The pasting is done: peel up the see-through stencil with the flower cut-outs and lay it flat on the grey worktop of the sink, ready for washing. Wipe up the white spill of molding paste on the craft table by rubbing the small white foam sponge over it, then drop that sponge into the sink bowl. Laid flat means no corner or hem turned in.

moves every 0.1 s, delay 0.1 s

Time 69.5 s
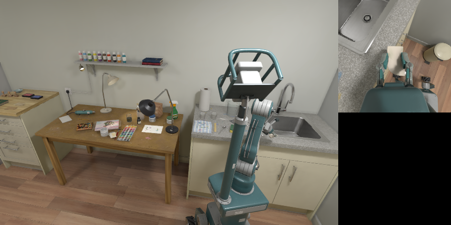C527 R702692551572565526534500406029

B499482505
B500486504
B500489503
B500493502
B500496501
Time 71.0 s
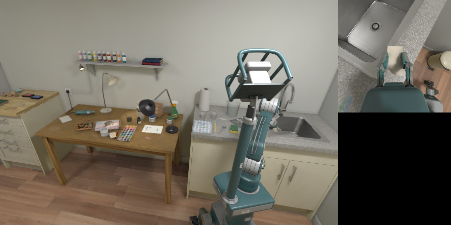C527 R721693577570565530539500408029

R526503546500497501500
R526504546500497501500
R526504545500497500500
R525505545500497500500
R525506545500497500500
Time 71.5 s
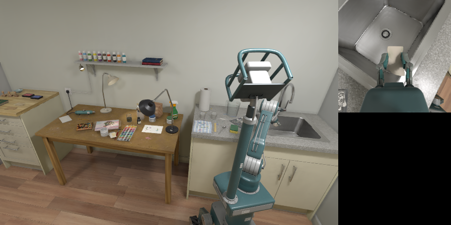C527 R734696602567567532544500410029

R525509543501497500500
R524514538501498500500
R521524528
R517532517500499500500
R515536509
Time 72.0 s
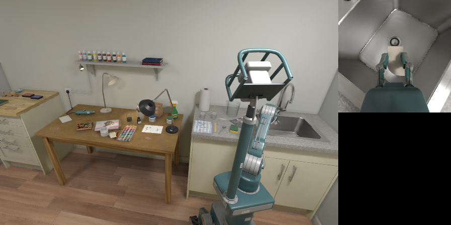C527 R745707621565567534546500411029

R513536506
R510531504
R507523503
R504512501
hold
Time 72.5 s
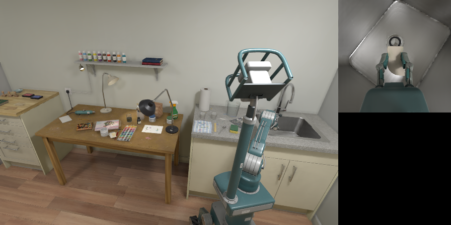C527 R751723623565567534547500411029

hold
hold
R499498499
hold
R499499499500500500526
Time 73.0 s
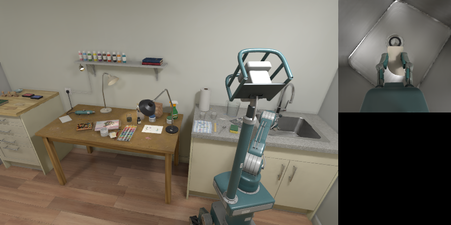C527 R751723623566567534547500412029

R499499499
R499500499
hold
R497493498
R493482496
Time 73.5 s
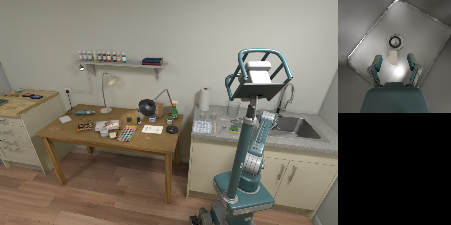C527 R750723623565567534547500412055

R488470492501500499500
R483463488
R480460485501500499500
R479459482501500498500
R480460479501500497500
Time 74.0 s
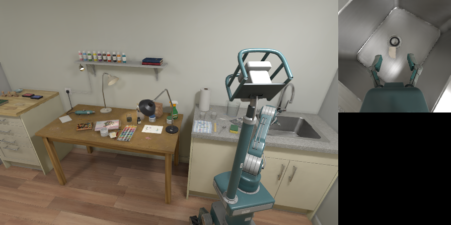C527 R743707618567566536547501412055

R480462479501500497500
R482468481501500498500
R486475485501500498500
R492484491
R497493496
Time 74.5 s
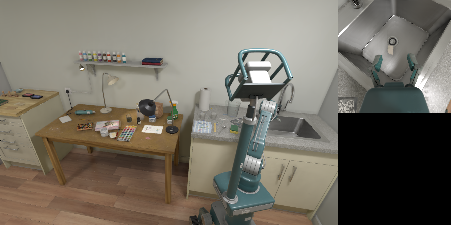C527 R734690608570562537547500412055

R499498498
hold
hold
hold
hold
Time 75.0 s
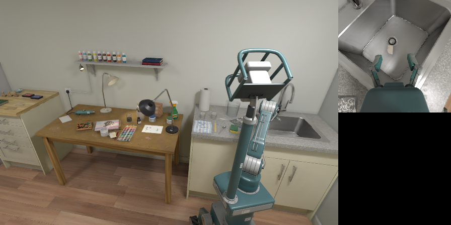C527 R734690608569562537547500412055

R500497498
hold
hold
hold
hold
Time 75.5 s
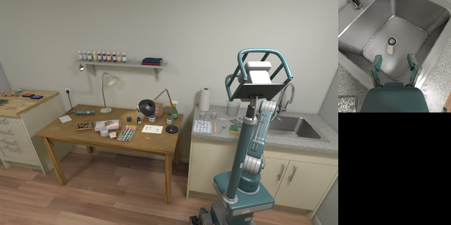C527 R734690608569562537547500412055

hold
hold
hold
hold
hold
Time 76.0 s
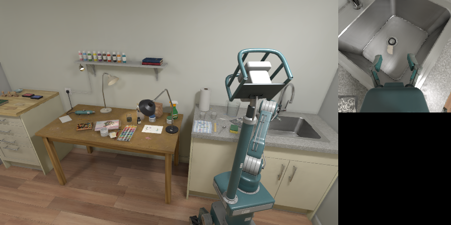C527 R734690608569562537547500412055

hold
hold
hold
hold
hold
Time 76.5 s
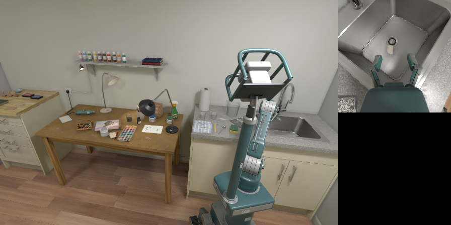C527 R734690608569562537547500412055

hold
hold
hold
hold
hold
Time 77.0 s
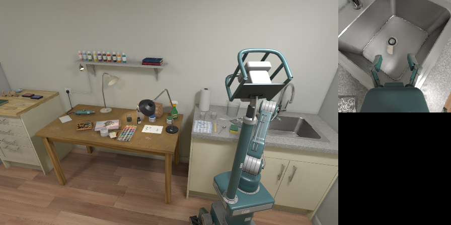C527 R734690608569562537547500412055

done
